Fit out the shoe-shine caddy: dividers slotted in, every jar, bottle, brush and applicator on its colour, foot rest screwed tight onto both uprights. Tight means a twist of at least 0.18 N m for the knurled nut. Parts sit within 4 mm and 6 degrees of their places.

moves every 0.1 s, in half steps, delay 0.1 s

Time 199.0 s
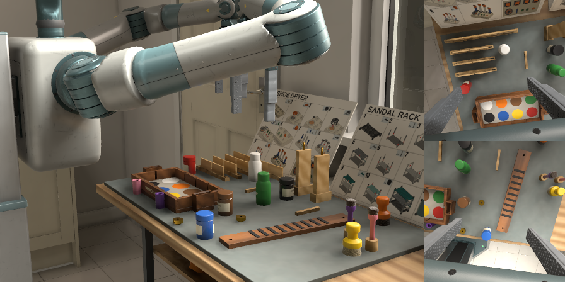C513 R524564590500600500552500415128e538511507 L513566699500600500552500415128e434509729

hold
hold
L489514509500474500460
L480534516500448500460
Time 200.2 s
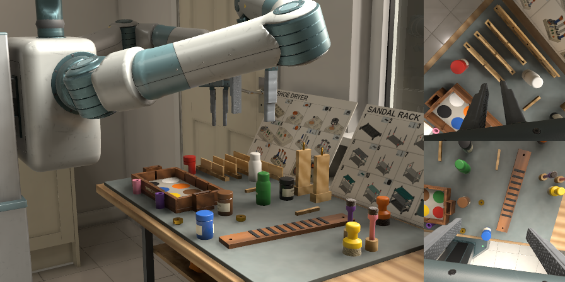C513 R524564590500600500552500415128e538511507 L504594709500600500600500501024e424519738

L469608530500416500500
L472602528501430498500
L477586520501454498500
L483564513
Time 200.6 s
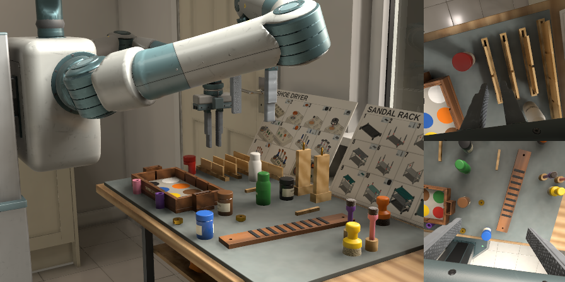C513 R524564590500600500552500415128e538511507 L499613714500600500588500547024e420528741

L490536505e502518501
L497516503e503502499
L498502499e503500499
Le503502499
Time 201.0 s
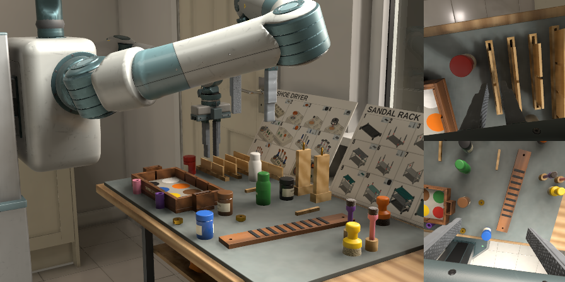C513 R524564590500600500552500415128e538511507 L497620716500600500585500552024e419532742

hold
L498502499
L498524499
L501548498
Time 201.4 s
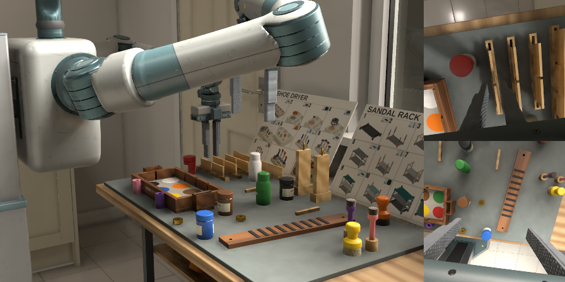C513 R524564590500600500552500415128e538512507 L497620716500600500585500552024e418532742

L499560497
L500556500
L498536499
L498516499
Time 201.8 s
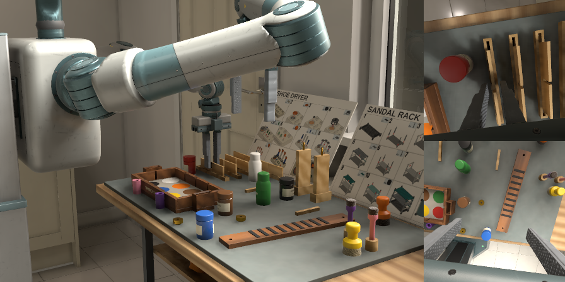C513 R524564590500600500552500415128e538512507 L498630715500600500585500552024e420537742

hold
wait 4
L496498501
hold
hold
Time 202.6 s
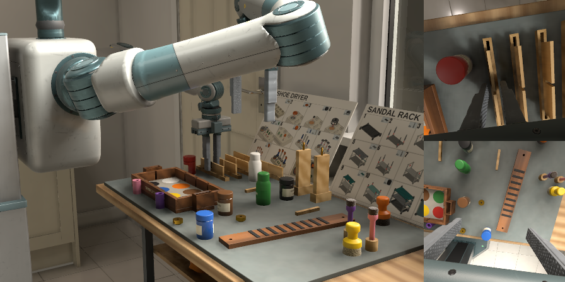C513 R524564590500600500552500415128e538512507 L497631715500600500585500552024e420539742

L498496499
hold
hold
hold
L498498499500500500476
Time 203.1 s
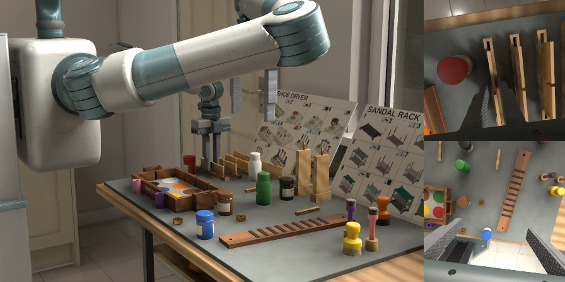C513 R524564590500600500552500415128e538512507 L497631715500600500585500552024e420539742

hold
hold
hold
L498484499
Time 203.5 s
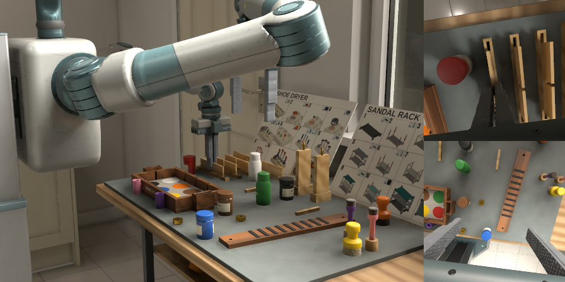C513 R524564590500600500552500415128e538512507 L497631716500600500585500552004e420539742

L498456499
L498428499
L498408499e498452499
L489412488500488500500e494452500
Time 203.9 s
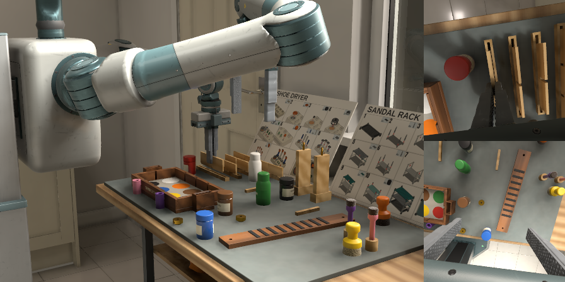C513 R524564590500600500552500415128e538512507 L497623716500600500585500552004e419536742

L475426473499468502500e487454502
L456452454499444502500
L442468439498426499500
L433484429498414499500
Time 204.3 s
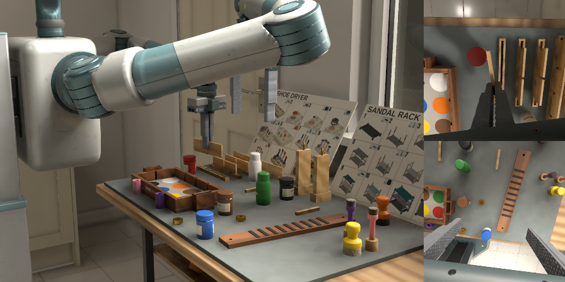C513 R524564590500600500552500415128e538511507 L493611710500600500572500570004e416528743

L429494423498408499500
L429500423497404501500e489492503
L429506423499404502500e496494501
L429510423499404502500e497496501
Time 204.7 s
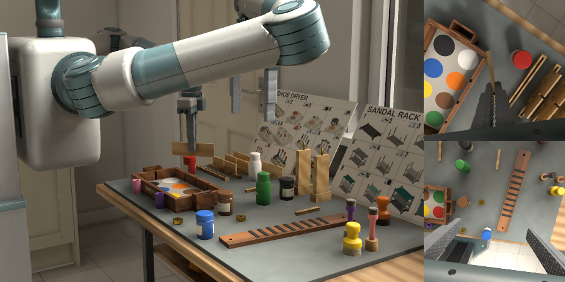C513 R524564590500600500552500415128e538511507 L481610697501600500524500597004e412526744

L427514421499404502500e504502499
L429520423498408499500
L430526424498416499500
L441530436498436499500
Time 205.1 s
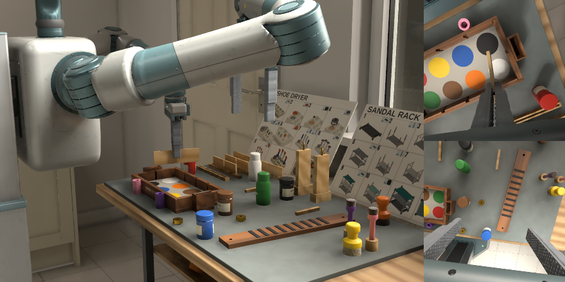C513 R524564590500600500552500415128e538511507 L468613684500600500468500595004e412525744

L457532452499462502500
L473526472
L485516487
hold
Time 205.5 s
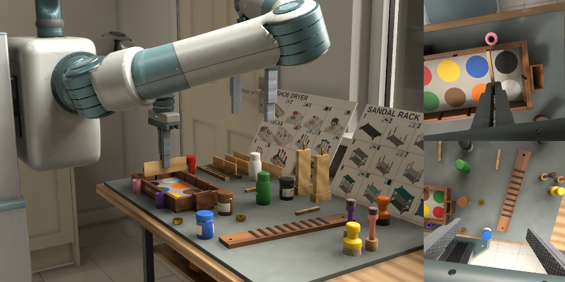C513 R524564590500600500552500415128e538511507 L461619676500600500448500585004e415529744

hold
L498498499
hold
L500500500
L500504500
L500508500
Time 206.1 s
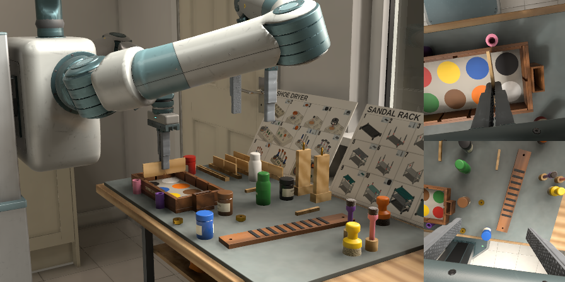C513 R524564590500600500552500415128e538511507 L461619676500600500448500585004e415530744

L498512499
L498512499501500498500
L498512499
L498512499
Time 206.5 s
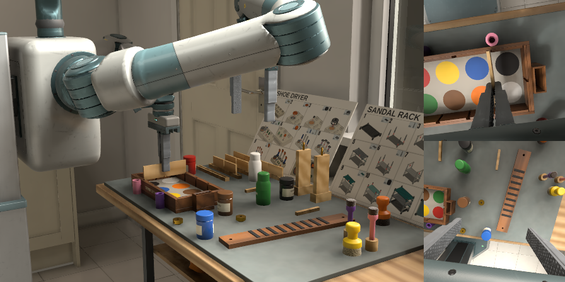C513 R524564590500600500552500415128e538511507 L461621676500600500448500585004e415532744

L498512499e502506501
L498514499e504502499
L500512500e502508501
L500512500e502510501
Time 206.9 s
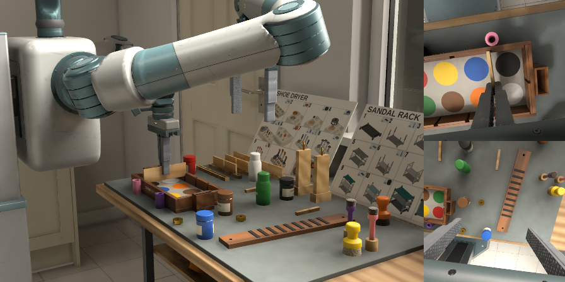C513 R524564590500600500552500415128e538511507 L461624676500600500448500585004e416533743

L500512500e502508501
L499512502
L500512500
L500512500
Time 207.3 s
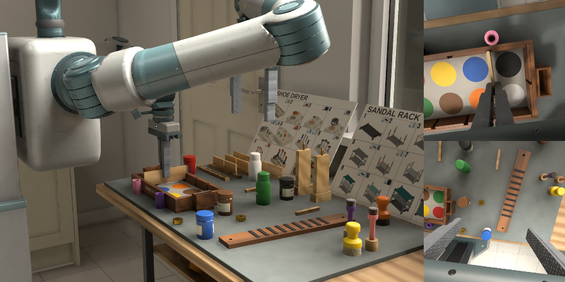C513 R524564590500600500552500415128e538511507 L462626676500600500448500585004e416534743

L500510500
hold
hold
hold
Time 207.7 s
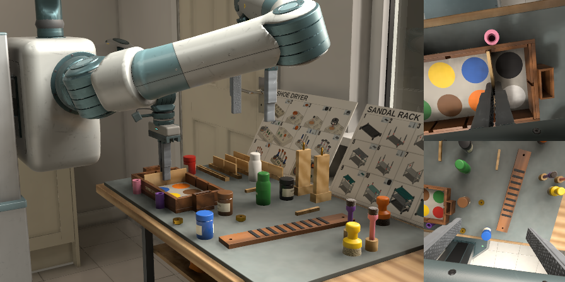C513 R524564590500600500552500415128e538511507 L462628676500600500448500585004e416535743

L497502501500500500520
L497500501
L498500499
hold
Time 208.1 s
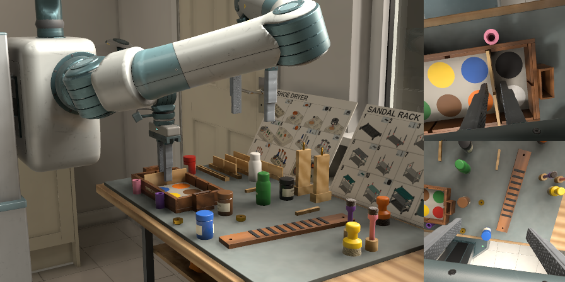C513 R524564590500600500552500415128e538511507 L462628676500600500448500585024e416535743

L498488499
L498466499
L499448502501502498500
L504440506501508498500
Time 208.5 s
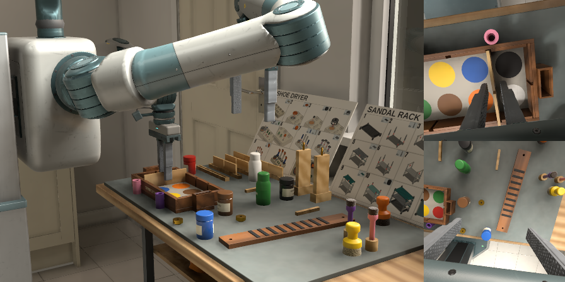C513 R524564590500600500552500415128e538511507 L462626676500600500448500585024e416534743

L519448519500522500500
L542458544500546500500
L563470563500568500500e492474499
L576478576500582500500
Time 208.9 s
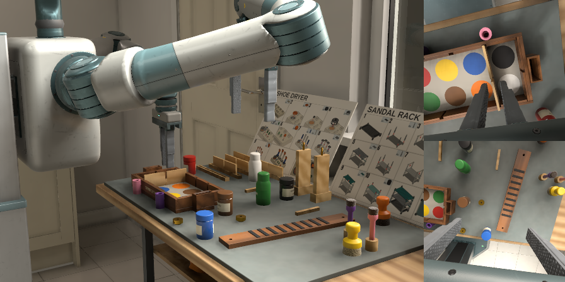C513 R524564590500600500552500415128e538511507 L465617679500600500459500591024e414529744

L580484582500586500500
L582490582500588500500
L582494582501590498500
L582498582501590498500
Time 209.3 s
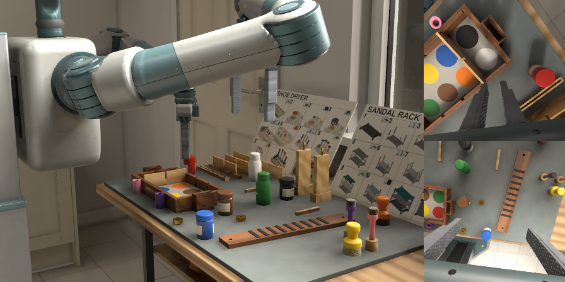C513 R524564590500600500552500415128e538511507 L479614693500600499508501600024e413526744

L580502582501590498500e531510489
L582504582501590498500e539510485
L580508582501586498500
L577514578503576499500
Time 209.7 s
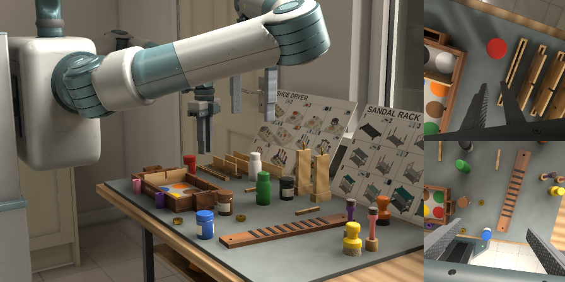C513 R524564590500600500552500415128e538511507 L494615708499600499558501581024e418528742

L564518566503558499500
L547524549503534499500
L530522531
hold
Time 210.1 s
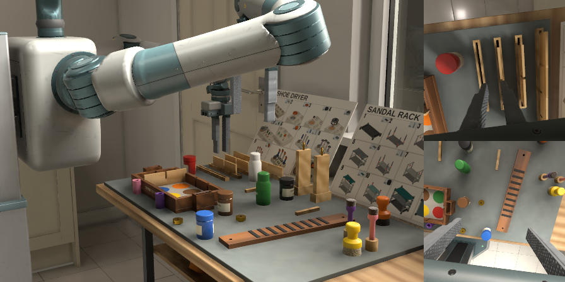C513 R524564590500600500552500415128e538511507 L506618720499600499584501554024e425532739

hold
hold
L498498499
hold
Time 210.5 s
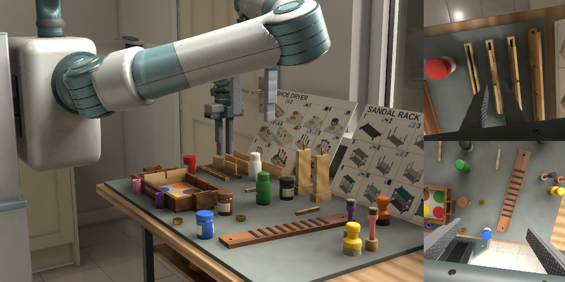C513 R524564590500600500552500415128e538511507 L508620722499600500585501553024e426533739

L498510499
L498534499
L498556499500502500500
L498564499
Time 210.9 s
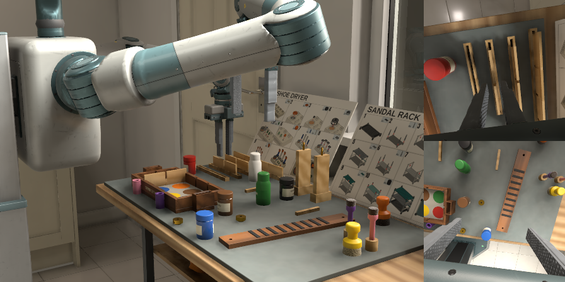C513 R524564590500600500552500415128e538511507 L508622722500600500585500553024e427534739

L498552499
hold
hold
hold
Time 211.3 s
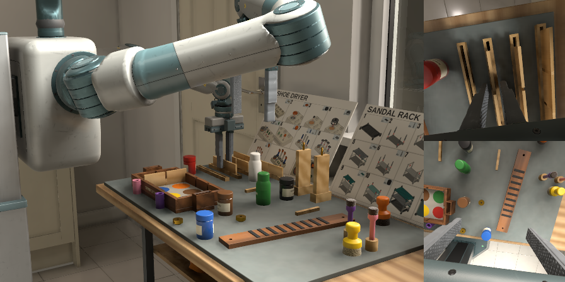C513 R524564590500600500552500415128e538511507 L508631722499600500585501552024e428540738

L498498499
hold
L498500499500500500476
hold
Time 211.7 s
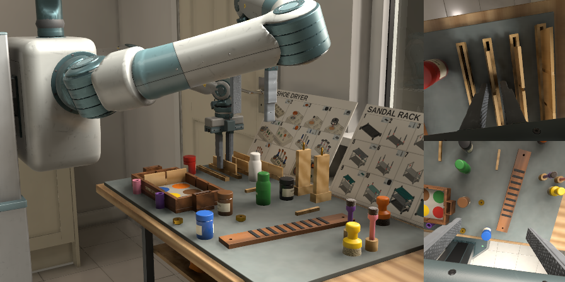C513 R524564590500600500552500415128e538511507 L508631722500600500585500552024e428540738

hold
hold
L498488499
L499468497
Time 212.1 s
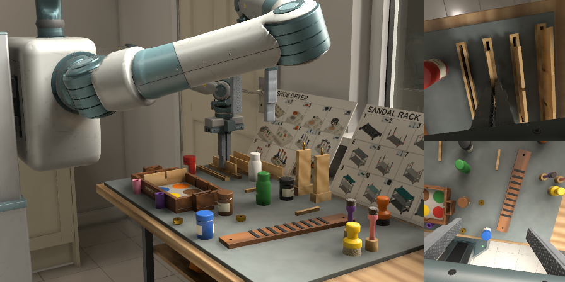C513 R524564590500600500552500415128e538511507 L508631722500600500585500552004e428540738

L491450484501510498500e495470503
L474440458501532498500e487464506
L453442427500558500500e478460509
L437450403499578502500
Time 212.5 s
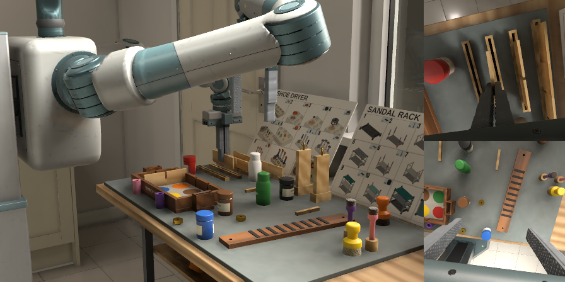C513 R524564590500600500552500415128e538511507 L506624718500600500591499542004e426535739

L428460387499590502500
L426470380499594502500
L425476378497596501500
L425482378497596501500e511488493
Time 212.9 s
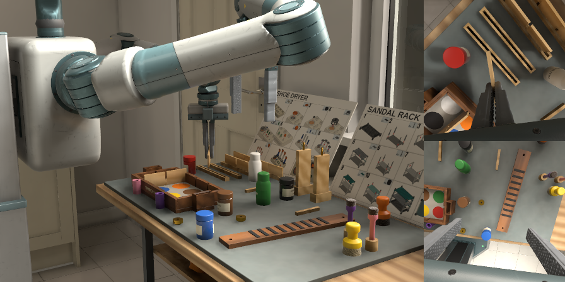C513 R524564590500600500552500415128e538511507 L494617699501600501600499490004e422530740

L423488377497598501500e521490488
L423494377499598502500e530494485
L425500382499592502500e541498478
L430508388499578502500
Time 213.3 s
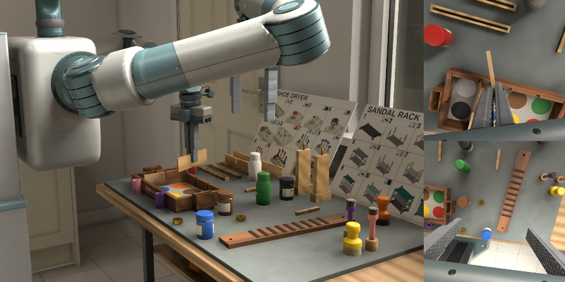C513 R524564590500600500552500415128e538511507 L481615677501600500577500436004e424528739

L441516406499556502500
L457524433499532502500
L473524460
hold
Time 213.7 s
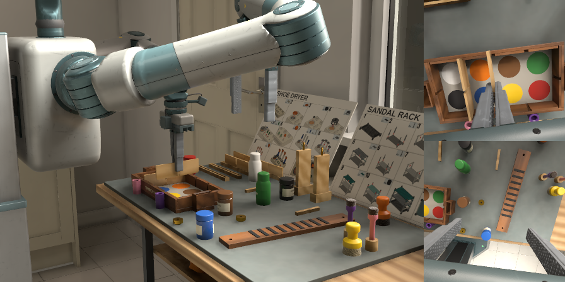C513 R524564590500600500552500415128e538511507 L472618662500600501553501415004e433529735

L494506494
L496500499498500499500
hold
hold
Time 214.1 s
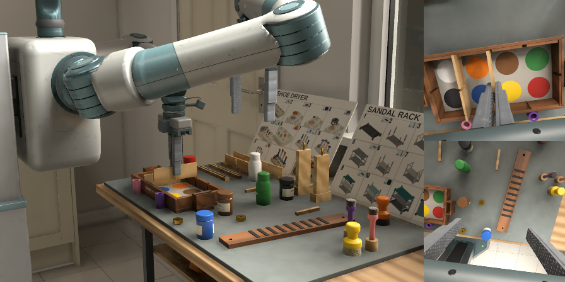C513 R524564590500600500552500415128e538511507 L471620661500600500553500415004e434531734

L497500501
L497504501
L497508501
L497512501
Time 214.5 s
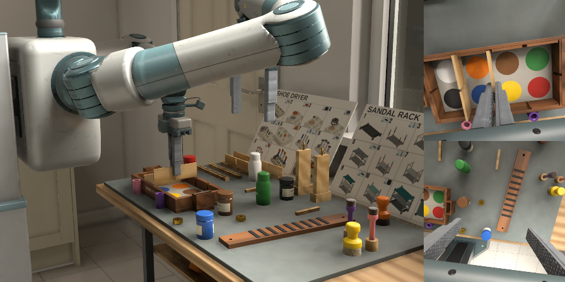C513 R524564590500600500552500415128e538511507 L471620661500600500553500415004e434531734

L498512499
L498512499
L498512499
L497512501
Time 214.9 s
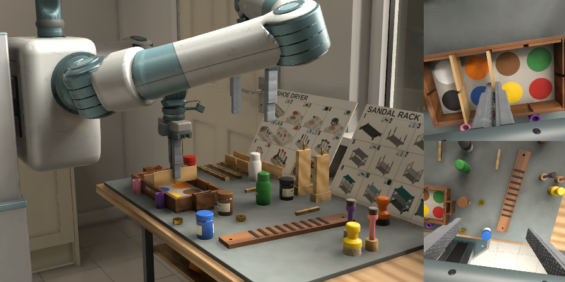C513 R524564590500600500552500415128e538511507 L471622661500600500553500415004e434533734

L499512502
L499512502
L499514502
L499514502
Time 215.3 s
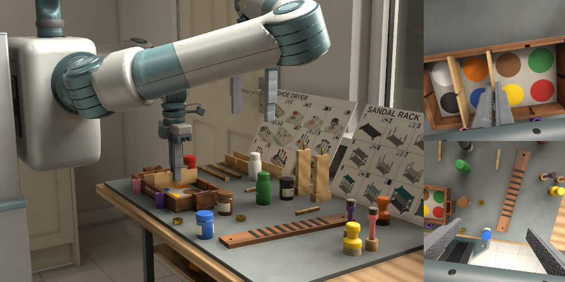C513 R524564590500600500552500415128e538511507 L471625661500600500553500415004e434535734

L499512502
L499512502
L499512502
L499512502
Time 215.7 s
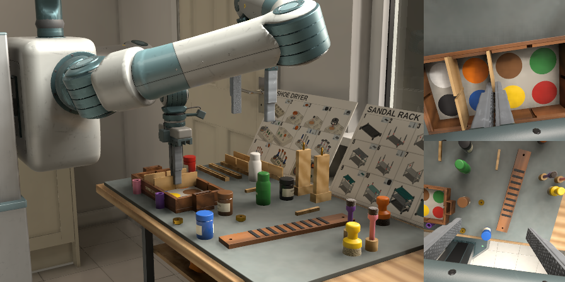C513 R524564590500600500552500415128e538511507 L471627661500600500553500415004e434537734

hold
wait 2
L498498499
hold
hold
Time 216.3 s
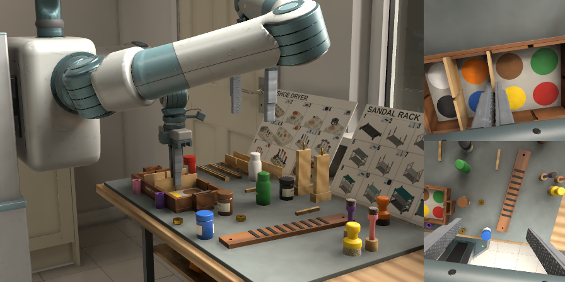C513 R524564590500600500552500415128e538511507 L471628661500600500553500415004e434538734

hold
L497500501500500500520
L499500502
hold
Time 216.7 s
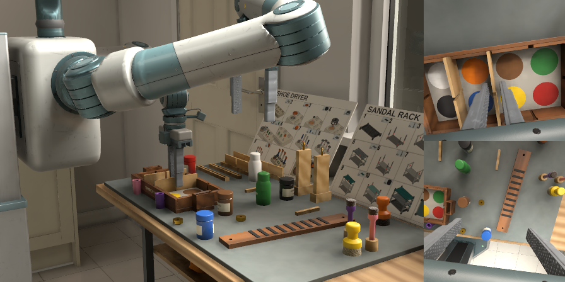C513 R524564590500600500552500415128e538511507 L471628661500600500553500415024e434538734

hold
L498492499
L498472499
L499450502
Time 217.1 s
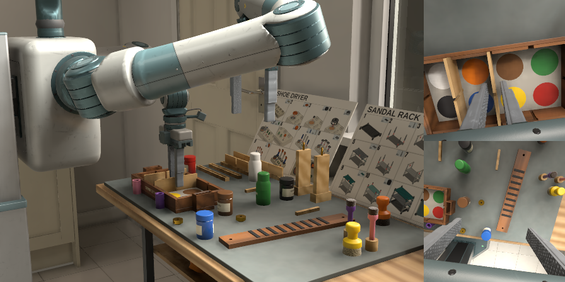C513 R524564590500600500552500415128e538511507 L471628661500600500553500415024e434538734

L504440508500496500500
L512444521500486500500
L534456551500462500500
L556466584500438500500e462478519
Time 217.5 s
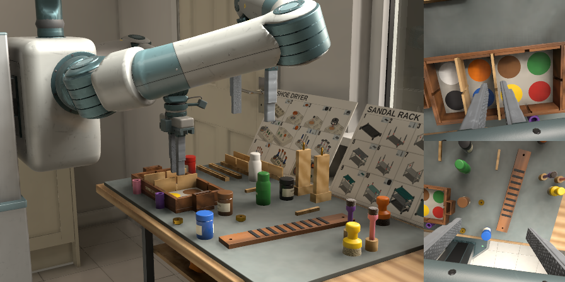C513 R524564590500600500552500415128e538511507 L473619664500600500557500418024e433532735

L575476609500420500500e462486519
L584482621500412500500e470492515
L585490625501410498500e477498511
L585494625501408498500
